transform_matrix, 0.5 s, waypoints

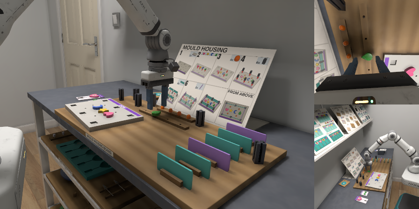R 588 228 65, 0 -1 -100, -96 -26 0, 54. Camera 241 -497 305, 41 86 -29, 90 -43 2
matrix: 0.264 -0.964 0.000 0.588 -0.964 -0.264 -0.006 0.228 0.006 0.002 -1.000 0.065; gripper: 0.054

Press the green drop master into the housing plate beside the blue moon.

matrix: 0.264 -0.965 0.004 0.588 -0.965 -0.264 -0.007 0.228 0.008 -0.002 -1.000 0.059
